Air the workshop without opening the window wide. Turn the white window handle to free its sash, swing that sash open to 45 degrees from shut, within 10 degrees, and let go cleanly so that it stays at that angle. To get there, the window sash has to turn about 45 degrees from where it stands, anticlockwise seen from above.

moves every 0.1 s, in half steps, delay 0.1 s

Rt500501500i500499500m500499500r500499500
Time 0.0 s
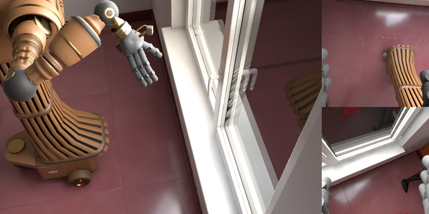C554 R487758479559576471480479404126t500425645i523574647m500574647r477574647e387741448 L439799699500600501517501401126t500576645i523426647m500426647r477426647e366697710

R503506500505502504500t500509500i500491500m500491500r500491500
R507516502513504508500t500512500i500488500m500488500r500488500
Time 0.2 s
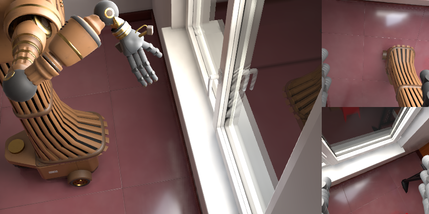C554 R487759479558577472479481404126t500427645i523571647m500571647r477571647e386739448 L439799699500600501517501401126t500576645i523426647m500426647r477426647e366697710

R514530505525506514500t500511499i500489499m500489499r500489499
R522542509534510519500t500508499i500490499m500490499r500490499
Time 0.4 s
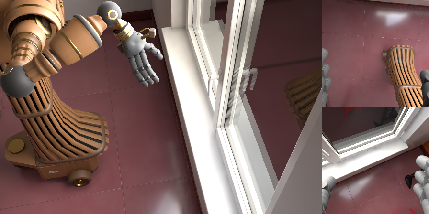C554 R488762480553582478478488403109t500435645i523562647m500562647r477562647e386735449 L439799699500600501517501401126t500576645i523426647m500426647r477426647e366697710

R528546514540514520500t500507500i500489500m500489500r500489500
R530546520543514521500t500506500i500488500m500488500r500488500
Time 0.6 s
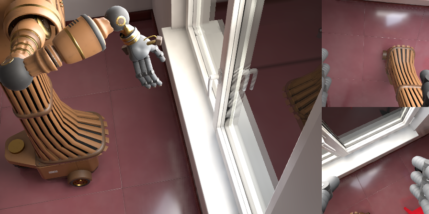C554 R491768482546588488473501404099t500439645i523556646m500556646r477556646e387727452 L439799699500600501517501401126t500576645i523426647m500426647r477426647e366697710

R529548523543512521500t500507500i500487500m500487500r500487500
R529552523543512521500t500507500i500488500m500488500r500488500
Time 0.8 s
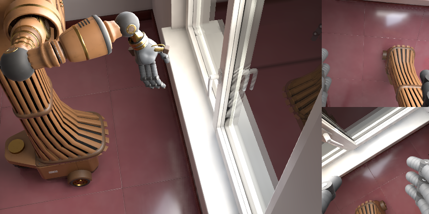C554 R494773485538593501468514406088t500443645i523548647m500548647r477548647e391722456 L439799699500600500517500401126t500576645i523426647m500426647r477426647e366697710

R529554523544514520500t500508499i500488500m500488500r500488500
R530556520543514518500t500509499i500495500m500495500r500495500
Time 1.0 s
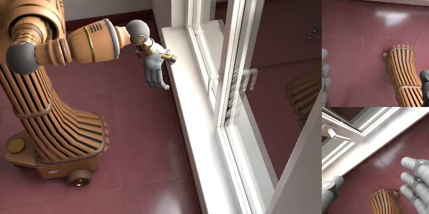C554 R497779488531594515461527412078t500446645i523542647m500542647r477542647e396720458 L439799699500600500517500401126t500576645i523426647m500426647r477426647e366697710

R529558519543516518500t500510500i500495500m500495500r500495500
R526558518545516517500t500511500i500496500m500496500r500496500
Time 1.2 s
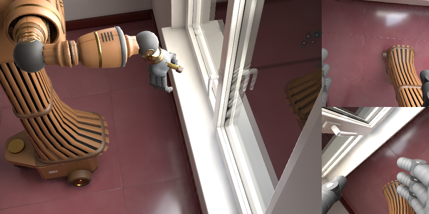C554 R501786490526592528453537420070t500451645i523539647m500539647r477539647e402720460 L439799699500600501517501401126t500576645i523426647m500426647r477426647e366697710

R524560519545516514500t500511500
R524562519543518511500t500502500
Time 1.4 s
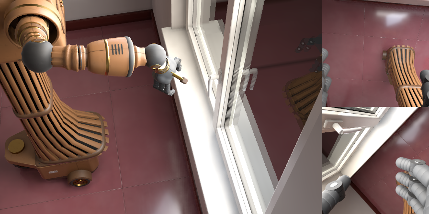C554 R503793492523588543446548430061t500457645i523536647m500536647r477536647e407723460 L439799699500600500517500401126t500576645i523426647m500426647r477426647e366697710

R521562519543520508500t500511499i500493499m500493499r500493499
R517562520543522508500t500502500i500499500m500499500r500499500
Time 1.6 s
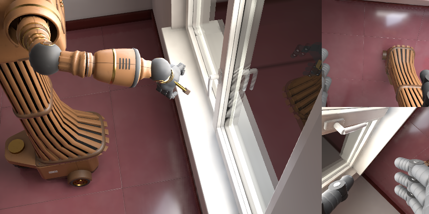C554 R506800495523580555440556443057t500459645i523535646m500535646r477535646e410727460 L439799699500600500517500401126t500576645i523426647m500426647r477426647e366697710

R512562523544524505500t500512498i500495499m500495499r500495499
R508562524542526503500t500500501i500503500m500503500r500503500
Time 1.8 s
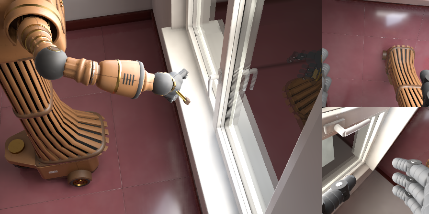C554 R508806498527571565434563459052t500463645i523533646m500533646r477533646e413732458 L439799699500600500517500401126t500576645i523426647m500426647r477426647e366697710

R504558522541528502500t500499500
R502554523538532501500
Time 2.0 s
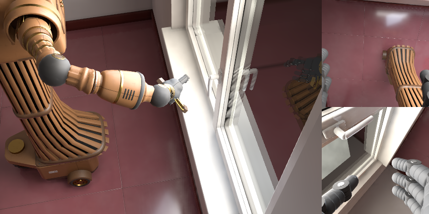C554 R509813500534560572430567477051t500465645i523534646m500534646r477534646e413738456 L439799699500600500517500401126t500576645i523426647m500426647r477426647e366697710

R498550521536534501500t500498500
R497546517533536501500
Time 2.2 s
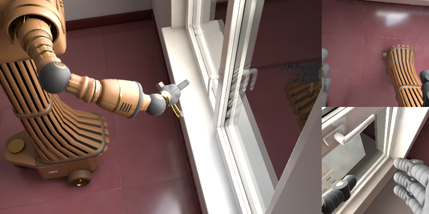C554 R509818503543550575427569496054t500463645i523535646m500535646r477535646e411744453 L439799699500600501517501401126t500576645i523426647m500426647r477426647e366697710

R497540517531538502500
R499536516527540503500
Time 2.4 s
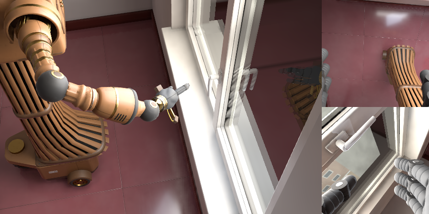C554 R509823504554542574428567515055t500463645i523535646m500535646r477535646e407751451 L439799699500600501517501401126t500576645i523426647m500426647r477426647e366697710

R498532514524542505500
R499528516522544506500
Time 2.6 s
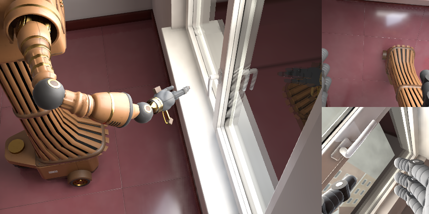C554 R509827506564536568430564532055t500463645i523535646m500535646r477535646e402759448 L439799699500600501517501401126t500576645i523426647m500426647r477426647e366697710

R501522519522546509500
R500522520520546513500
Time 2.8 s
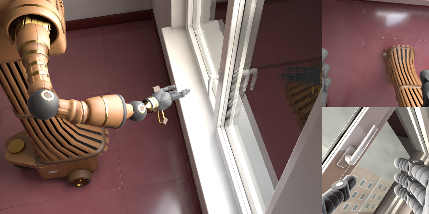C554 R510829508574533558435558549055t500463645i523535646m500535646r477535646e395770446 L439799699500600501517501401126t500576645i523426647m500426647r477426647e366697710

R502520523520546517500
R503518525520546520500
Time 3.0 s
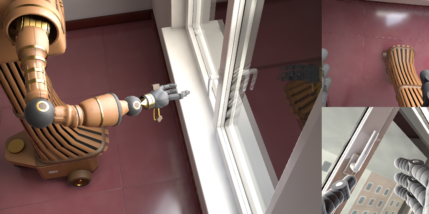C554 R510832510581534547442550564055t500463645i523535646m500535646r477535646e390782447 L439799699500600501517501401126t500576645i523426647m500426647r477426647e366698710

R508518524518546524500
R515516524517542530500 L498498501
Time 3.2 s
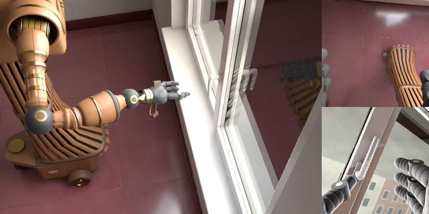C554 R511834512585539535450540577055t500463645i523535646m500535646r477535646e387797451 L440799699500600501517501401126t500576645i523426647m500426647r477426647e366698710

R521512519518538534500 L493498500
R533512511519536539500 L496498498
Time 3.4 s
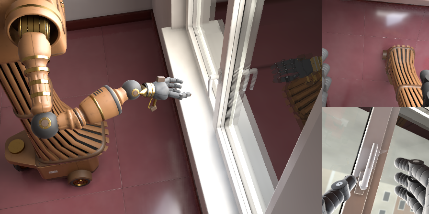C554 R514835515584547526457528586055t500463645i523535646m500535646r477535646e389813460 L438799699500600501517501402126t500576645i523426647m500426647r477426647e364698711

R545512504519530539500 L503500498
R555508504519522539500 L509502498
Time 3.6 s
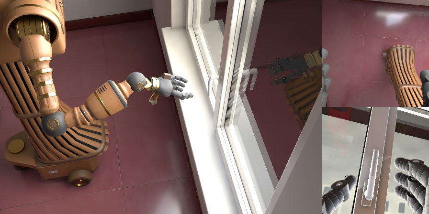C554 R518836516579557521465515592055t500463645i523535646m500535646r477535646e396824470 L438799699500600501517501401126t500576645i523426647m500426647r477426647e365697710

R548502504515514534500
R532496509511506524500
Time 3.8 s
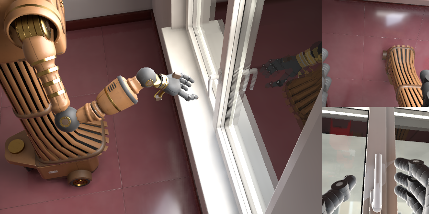C554 R524837516572566520469505595055t500463645i523535646m500535646r477535646e405828478 L440799698500600500517501401126t500576645i523426647m500426647r477426647e366697709

R514494509507502512500
R503494508 L494498502
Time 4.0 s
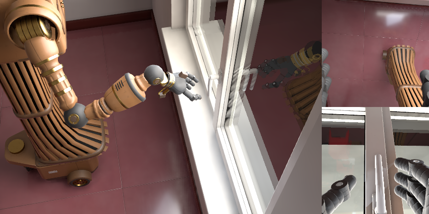C554 R526837517569569522469500595055t500463645i523535646m500535646r477535646e410829482 L439799699500600501517501401126t500576645i523426647m500426647r477426647e365698710

R501498504500500503500
hold
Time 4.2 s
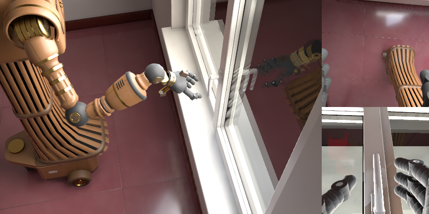C554 R526836517568570522469500595055t500463645i523535646m500535646r477535646e410829483 L439799699500600500517500401126t500576645i523426647m500426647r477426647e366698710

R503502498500500500500
R506504501t500508500i500492500m500492500r500492500
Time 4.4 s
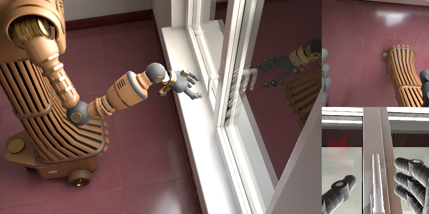C554 R527837517568570522469500595055t500463645i523535646m500535646r477535646e411829483 L439799699500600501517501401126t500576645i523426647m500426647r477426647e366698710

R513510508t500512500i500489500m500489500r500489500
R524518512500500497500t500512500i500489500m500489500r500489500
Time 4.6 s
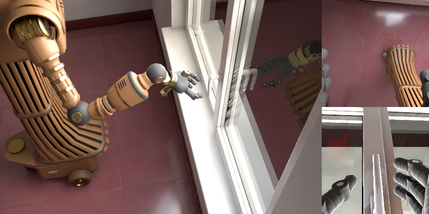C554 R528838518568570522469500595045t500468645i523530646m500530646r477530646e412830485 L439799699500600501517501401126t500576645i523426647m500426647r477426647e366698710

R533524515500498497500t500512500i500489500m500489500r500489500
R539526516t500502499i500499500m500499500r500499500 L500500500
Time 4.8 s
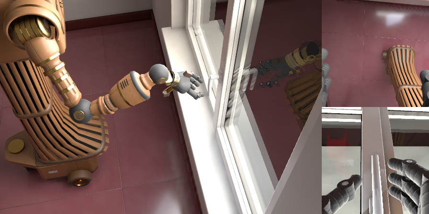C554 R532841520569569523468500595032t500474645i523524646m500524646r477524646e414832490 L439799699500600500517500401126t500576645i523426647m500426647r477426647e366697710

R540526513t500511497i500495499m500495499r500495499
R533518511t500505500i500496500m500496500r500496500
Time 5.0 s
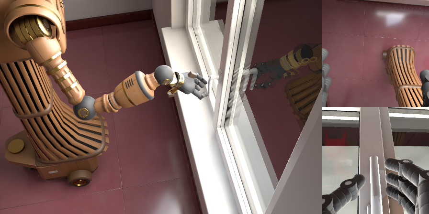C554 R537844521568569523468500595028t500477644i523523646m500523646r477523646e417833495 L439799699500600501517501401126t500576645i523426647m500426647r477426647e366698710

R526512508t500503501i500496501m500496501r500496501
R519510506t500502502i500497501m500497501r500497501
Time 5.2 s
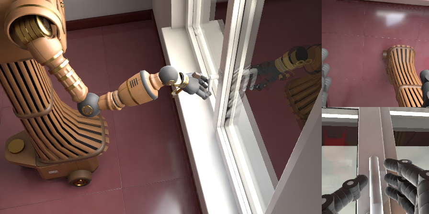C554 R540845522568569523468500595021t500481644i523519646m500519646r477519646e420833498 L439799699500600501517501401126t500576645i523426647m500426647r477426647e365698710

R512506503t500504500i500498500m500498500r500498500 L498498501
R507504502t500515494i500492497m500492497r500492497
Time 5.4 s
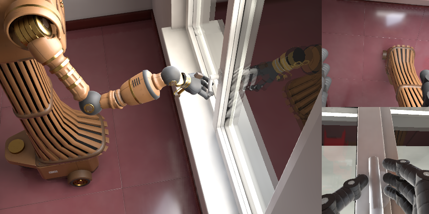C554 R541846523569569523468500595019t500481645i523518647m500518647r477518647e421833499 L439799699500600500517500401126t500576645i523426647m500426647r477426647e365698710

R506502501t500501500i500498500m500498500r500498500
Rt500498501
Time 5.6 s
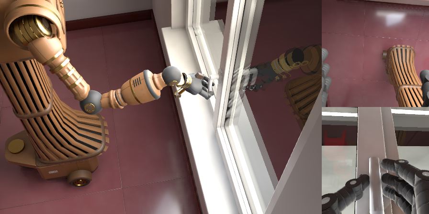C554 R542847522569569523468500595013t500485644i523514645m500516646r477514645e421833500 L439799699500600501517501401126t500576645i523426647m500426647r477426647e365698710

R500500500m500501501
R501498494497500500500t500497501
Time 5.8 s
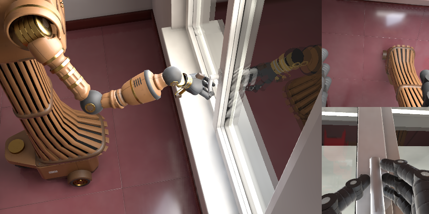C554 R542847523569569523468500595016t500483645i523516647m500516647r477516647e421833500 L439799699500600501517501401126t500576645i523426647m500426647r477426647e365698710

R501498484492500499500 L499500498
R504496475485500496500t500499500
